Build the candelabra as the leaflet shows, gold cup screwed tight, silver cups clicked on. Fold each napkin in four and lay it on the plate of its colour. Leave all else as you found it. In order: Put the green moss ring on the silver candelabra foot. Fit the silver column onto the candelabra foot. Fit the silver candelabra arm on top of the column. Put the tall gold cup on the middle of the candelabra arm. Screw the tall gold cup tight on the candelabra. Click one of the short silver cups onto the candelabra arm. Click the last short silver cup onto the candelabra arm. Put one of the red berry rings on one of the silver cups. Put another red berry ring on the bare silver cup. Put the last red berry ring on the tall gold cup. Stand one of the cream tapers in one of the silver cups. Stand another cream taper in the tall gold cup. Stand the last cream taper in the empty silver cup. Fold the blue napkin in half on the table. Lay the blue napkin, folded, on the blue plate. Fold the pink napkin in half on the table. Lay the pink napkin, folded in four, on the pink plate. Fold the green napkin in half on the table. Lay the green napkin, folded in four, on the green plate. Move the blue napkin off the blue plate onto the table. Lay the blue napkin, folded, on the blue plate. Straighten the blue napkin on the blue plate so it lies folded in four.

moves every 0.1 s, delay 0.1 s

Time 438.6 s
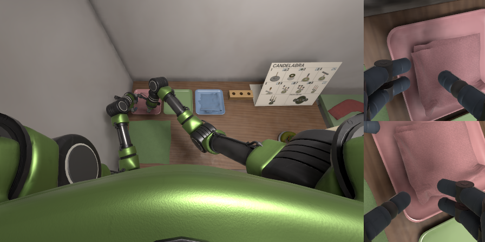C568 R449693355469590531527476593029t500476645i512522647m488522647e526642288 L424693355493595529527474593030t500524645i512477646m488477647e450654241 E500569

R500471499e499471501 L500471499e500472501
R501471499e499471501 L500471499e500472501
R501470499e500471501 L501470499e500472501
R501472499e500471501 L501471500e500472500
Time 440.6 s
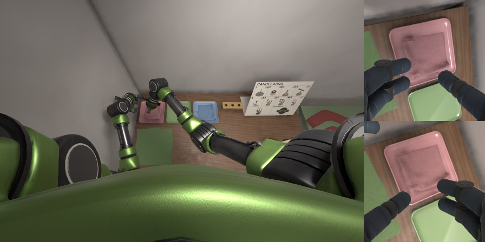C568 R448695355469590532527476593029t500476645i512522647m488522647e526641288 L424694355493595529527474593030t500524645i512477646m488477647e450653241 E500569

hold
hold
R503500495499501500500t500497500i500503500m500503500 Lt500503500i500497500m500497500
R505503491498503500500t500495500i500505500m500506500 Lt500505500i500495500m500495500
R509508483496506500500i500505500m500505500
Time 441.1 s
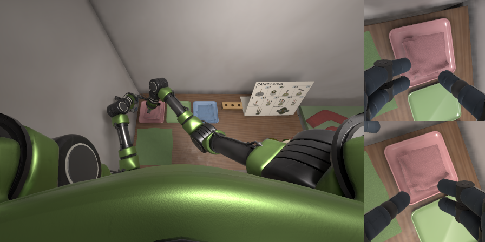C568 R449694355469590531527477593032t500475645i512524647m488523647e527641288 L424694355493595529527474593032t500525645i512476646m488476647e450653241 E500569

R513512475494509500500
R517516467493513500500 L502500498500501501500
R519519462492515501500 L503503497499503501500
R521521459491516501500 L506507495498507501500
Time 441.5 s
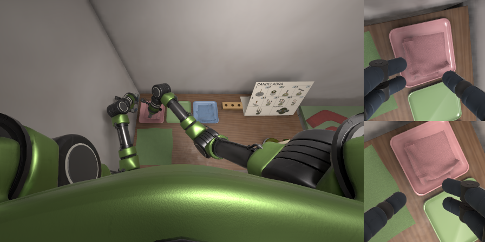C568 R452698349472592529535482592039t500471645i512528647m488527647e530644283 L424694355493595529528474593039t500529645i512473646m488473647e450653241 E500569

R521522458490516501500 L508512493497510502500
R521522458490517500500 L510516491496513502500
R521522458490517500500 L511519490495515503500
R522522458490517500500 L512521489494517503500
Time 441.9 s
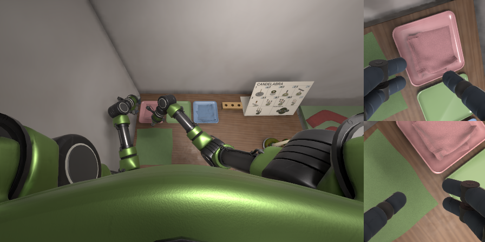C568 R460706334477595523554492584039t500471645i512528647m488528647e538649273 L426698353494596526539478590040t500529645i512472646m488472647e450653241 E500569

R521522457490517500500 L513522488494517503500
R519522457490517501500 L514524487494517502500
R516523458490517500500 L514526486494517502500
R511524458491517500500 L513528486494518503500
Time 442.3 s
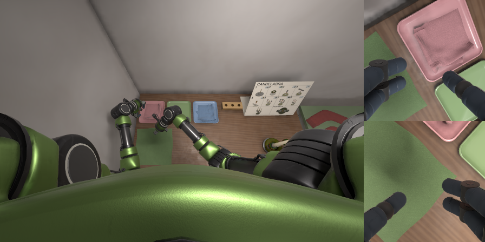C568 R466713322481597517567500574039t500471645i512528647m488528647e547652263 L430705350495598521554485583040t500529645i512472646m488472647e449653241 E500569

R505525459492517499500 L513527486494518503500
R497526459494517498500 L511525487494518502500
R491527459495518497500 L509523488495518501500
R485528459495518497500 L508521489496518501500
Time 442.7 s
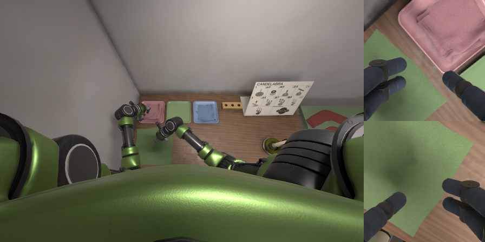C568 R468722307486598511582505557039t500471645i512528647m488528647e553653255 L434715345496599514572493569040t500529645i512472646m488472647e449653243 E500569

R481528458495518497500 L507521490496518501500
R479529459495518497500 L508522490496518500500
R478529459496519497500 L508525489496518500500
R479529459496519497500 L508526487496518500500
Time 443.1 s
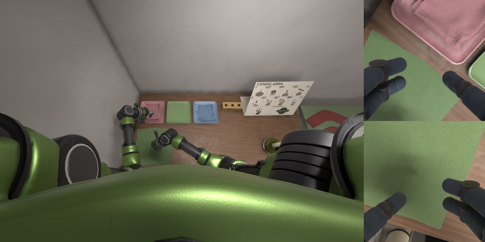C568 R462732294493599508592504538039t500471645i512528647m488528647e554654254 L437723342498599511584496554040t500529645i512472646m488472647e448653245 E500569

R479528459496518497500 L509527487496518501500
R479527460495518497500 L509527487497519501500
R479527461495518497500 L509527487497519501500
R481525466496516497500 L509527486496519500500
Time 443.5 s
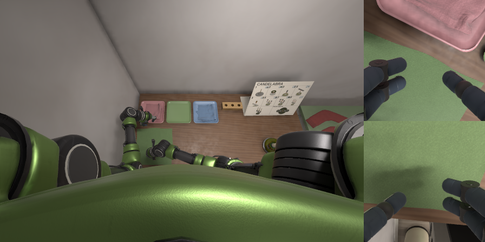C568 R455742281499600504598501518039t500471645i512528647m488528647e550653255 L439732338499600507594499535040t500529645i512472646m488472647e447654248 E500569

R482524472497514498500 L509526487496518501500
R482526481498509499500 L508523489496518501500
R483529487 L507520490496517501500
R486525492 L506522492497514500500
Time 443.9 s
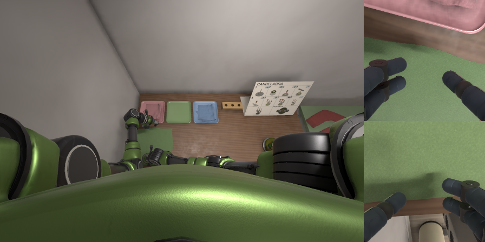C568 R449750272502600501600498504039t500471645i512528647m488528647e541652256 L442741335499600503599501515040t500529645i512472646m488472647e446654252 E500569

R490519496 L506527492498510500500
R494511498 L505532493499506500500
L503533495
L502527496
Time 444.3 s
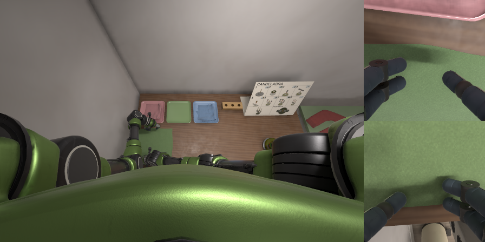C568 R446757271502600500600498503039t500471645i512528647m488528647e532650257 L444750332499600500600501503040t500529645i512472646m488472647e445653257 E500569

L501519498
L501511499
hold
hold
